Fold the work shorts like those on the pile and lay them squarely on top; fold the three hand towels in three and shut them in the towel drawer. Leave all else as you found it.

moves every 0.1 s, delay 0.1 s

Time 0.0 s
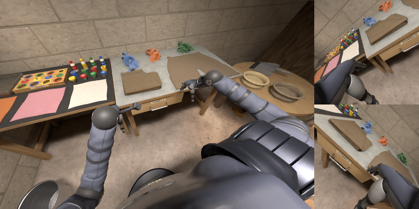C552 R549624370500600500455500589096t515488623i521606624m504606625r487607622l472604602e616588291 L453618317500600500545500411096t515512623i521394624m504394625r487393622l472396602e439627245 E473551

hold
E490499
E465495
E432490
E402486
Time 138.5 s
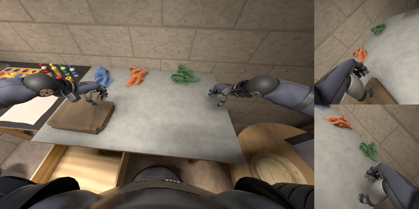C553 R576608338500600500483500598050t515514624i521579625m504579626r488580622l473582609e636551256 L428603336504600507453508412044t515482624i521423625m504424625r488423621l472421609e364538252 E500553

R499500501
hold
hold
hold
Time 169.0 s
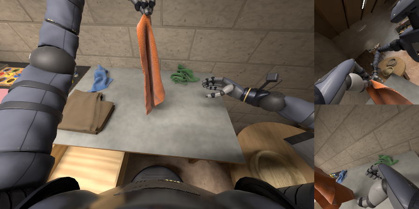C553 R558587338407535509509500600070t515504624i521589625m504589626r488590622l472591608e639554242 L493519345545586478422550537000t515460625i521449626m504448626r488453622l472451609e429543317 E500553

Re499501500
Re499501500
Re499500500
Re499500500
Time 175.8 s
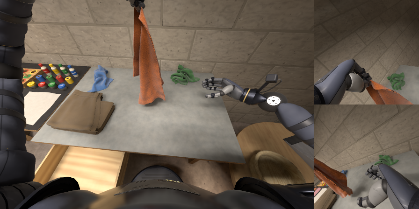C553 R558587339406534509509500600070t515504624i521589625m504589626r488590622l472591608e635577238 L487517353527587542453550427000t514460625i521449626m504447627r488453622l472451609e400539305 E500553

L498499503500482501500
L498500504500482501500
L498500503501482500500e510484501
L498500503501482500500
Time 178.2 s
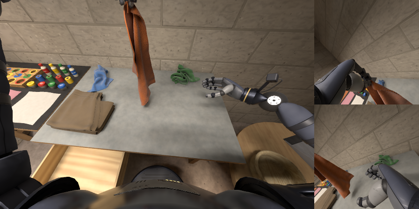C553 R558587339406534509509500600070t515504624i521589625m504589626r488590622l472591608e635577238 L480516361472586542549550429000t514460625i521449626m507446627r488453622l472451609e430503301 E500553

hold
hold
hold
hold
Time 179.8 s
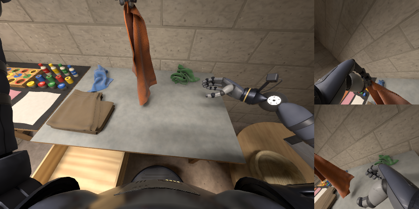C553 R558587339406534509509500600070t515504624i521589625m504589626r488590622l472591608e635577238 L480516361472586542549550429000t514460625i521449626m507446627r488453622l472451609e430504302 E500553

hold
hold
hold
hold
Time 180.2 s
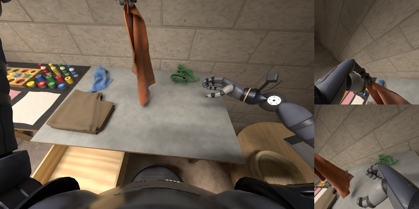C553 R558587339406534509509500600070t515504624i521589625m504589626r488590622l472591608e635577238 L480516361472586542549550429000t514460625i521449626m507446627r488453622l472451609e430504302 E500553

hold
hold
hold
hold
hold
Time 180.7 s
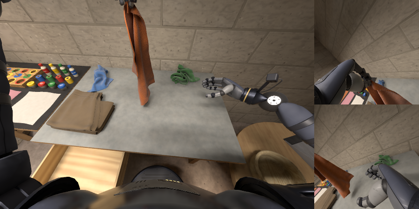C553 R558587339406534509509500600070t515504624i521589625m504589626r488590622l472591608e635577238 L480516361472586542549550429000t514460625i521449626m507446627r488453622l472451609e430504302 E500553

hold
hold
hold
hold
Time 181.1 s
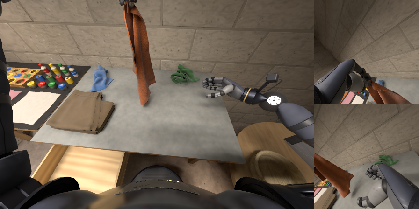C553 R558587339406534509509500600070t515504624i521589625m504589626r488590622l472591608e635577238 L480516361472586542549550429000t514460625i521449626m507446627r488453622l472451609e430504302 E500553

hold
hold
hold
hold
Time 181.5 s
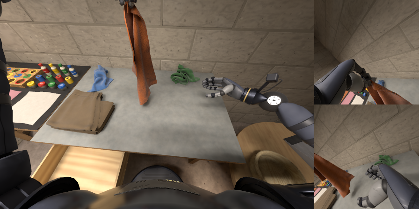C553 R558587339406534509509500600070t515504624i521589625m504589626r488590622l472591608e635577238 L480516361472586542549550429000t514460625i521449626m507446627r488453622l472451609e430504302 E500553

hold
hold
hold
hold
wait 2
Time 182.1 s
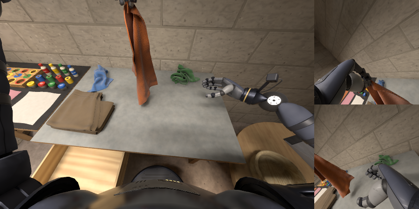C553 R558587339406534509509500600070t515504624i521589625m504589626r488590622l472591608e635577238 L480516361472586542549550429000t514460625i521449626m507446627r488453622l472451609e430504302 E500553

Re504486501
Re507475502
Re506474504
Re505478503
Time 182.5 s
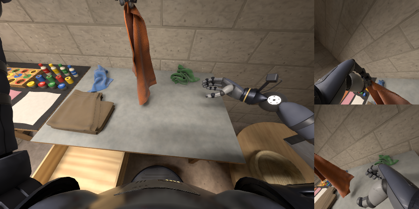C553 R558587339406534509509500600070t515504624i521589625m504589626r488590622l472591608e637572238 L480517361472586542549550429000t514460625i521449626m507446627r488453622l472451609e430504302 E500553

Re504480503
Re503483503
Re502485503
hold
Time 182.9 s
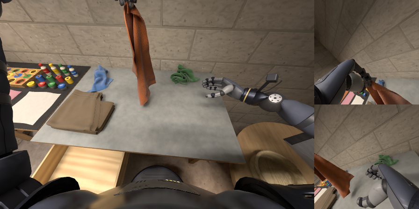C553 R558587339406534509509500600070t515504624i521589625m504589626r488590622l472591608e638563240 L480516361472586542549550429000t514460625i521449626m507446627r488453622l472451609e430504302 E500553

Re501490502
hold
Re501490502
hold
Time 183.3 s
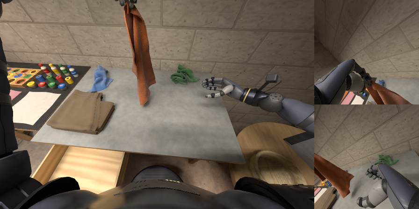C553 R558587339406534509509500600070t515504624i521589625m504589626r488590622l472591608e639559241 L480517361472586542549550429000t514460625i521449626m507446627r488453622l472451609e430504302 E500553

hold
Re501495502
hold
hold
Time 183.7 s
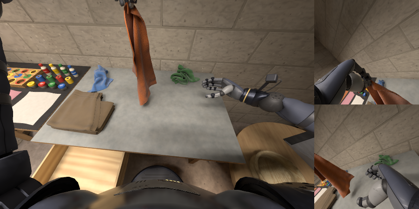C553 R558588338406534509509500600070t515504624i521589625m504589626r488590622l472591608e639557242 L480517361472586542549550429000t514460625i521449626m507446627r488453622l472451609e430504302 E500553

hold
R492507498500502500500t500505500i500495500m500496500r500496500l500494501e500502503
R483515497500505501500t500513500i500487500m500488500r500488500l500485501e500507505
R473522496501508502500t500513500i500487500m500488500r500488500e498513512
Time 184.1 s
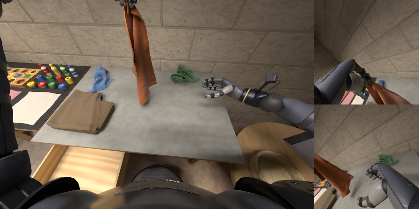C553 R556590338406534511512500599064t515507624i521586625m504587626r488587622l473587609e638558243 L480517361472586542549550429000t514460625i521449626m507446627r488453622l472451609e430504302 E500553

R466526494501510502500t500506500i500494500r500493500l500497500e497516517
R460524493501511502500t500508499i500496499m500498499r500494500l500498500e494520524
R457520492501512503500t500501500i500497500m500496500r500497500e491526529
R456516491500513502500t500503500r500497500
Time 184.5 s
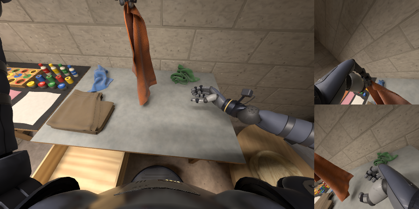C553 R541599337408530525526499597042t515519624i521575625m504577625r488575622l472578609e636567252 L480516361472586542549550429000t514460625i521449626m507446627r488453622l472451609e430504302 E500553

R456508492501514502500t501509499i500495500m500496500
R455501491501516502500t500501500i500499500m500499500
R455495489501518501500
R454489488501518501500i500502500e445562541
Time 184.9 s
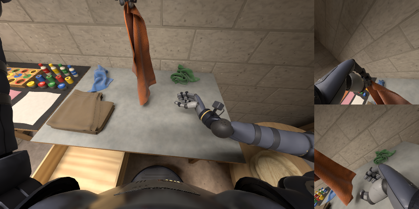C553 R522601333415527545546499589034t515523624i521572625m504573625r488574622l472576609e624586269 L480516361472586542549550429000t514460625i521449626m507446627r488453622l472451609e430504302 E500553

R454485490501519501500
R456482493501519501500
R457481495501518501500e409547528
R459478499501516501500e409540514
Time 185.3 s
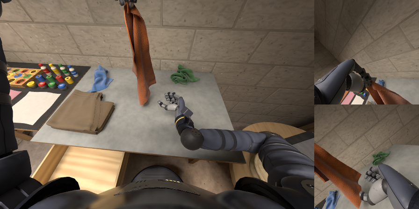C553 R506596330427525564566499575038t515520624i521573625m504573625r488574622l472576609e601605281 L480516361472586542549550429000t514460625i521449626m507446627r488453622l472451609e430504302 E500553

R462475502500515501500e411532503
R465470504500513501500e416517503
R467467506500512500500e424499511
R469464508500511500500e436481521
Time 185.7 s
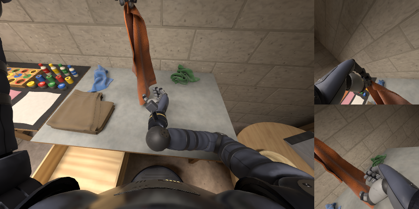C553 R489583332444525579582500558038t515520624i521573625m504573625r488574622l472576609e556617287 L480516361472586542549550429000t514460625i521449626m507446627r488453622l472451609e430504302 E500553

R473464509500510500500e444477517
R479470508500508500500e454485505
R486477506500506500500e465492498
R493487503501503501500e482496498
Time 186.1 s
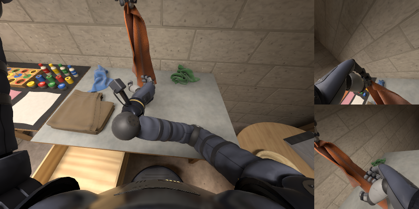C553 R479571335455525585588499547038t515520624i521573625m504573625r488574622l472576609e539611291 L480517361472586542549550429000t514460625i521449626m507446627r488453622l472451609e430504301 E500553

R498495501501501501500e495499499
R501500501
hold
hold
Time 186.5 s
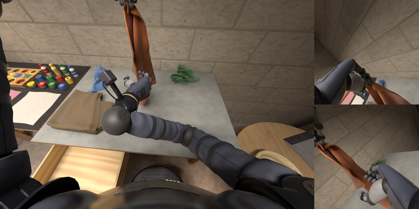C553 R478568336457524587590500544038t515520624i521573625m504573625r488574622l472576609e534610291 L480517361472586542549550429000t514460625i521449626m507446627r488453622l472451609e430504302 E500553

hold
hold
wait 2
R499500502
R498501505e502496506
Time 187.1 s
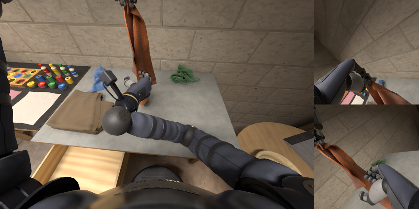C553 R478568337457524587590500544038t515520624i521573625m504573625r488574622l472576609e534610291 L480517361472586542549550429000t514460625i521449626m507446627r488453622l472451609e430504302 E500553

R496502509e503494509
R496502511e504493508
R495503513e504491509
R494503513e506488513
